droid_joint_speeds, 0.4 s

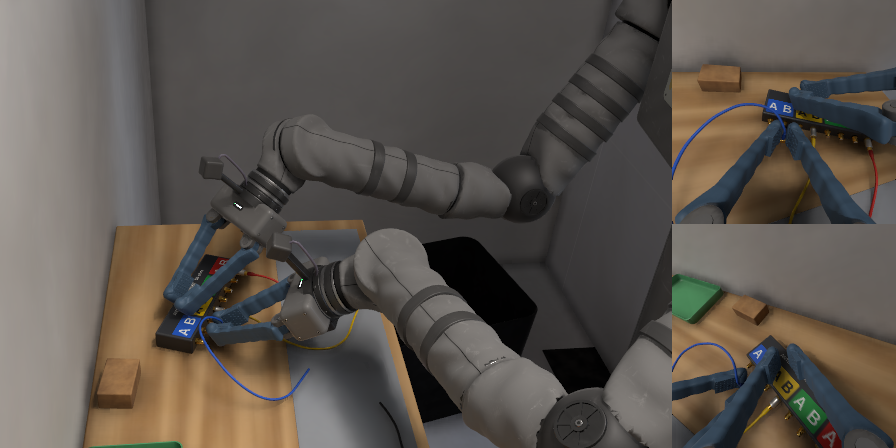R joints 27 -11 -5 80 41 -78 167, 696 1 43, 58 50 -65, 65 -76 0, 10. L joints 49 28 -80 97 162 67 58, 640 35 25, 80 -21 -56, -22 -97 6, 6. Camera 551 819 721, -5 -83 -56, -100 2 6

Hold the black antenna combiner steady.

[0.00, 0.00, 0.00, 0.00, 0.00, 0.00, 0.00, 0.91, 0.01, -0.03, 0.01, -0.06, 0.03, -0.04, -0.01, 1.00]
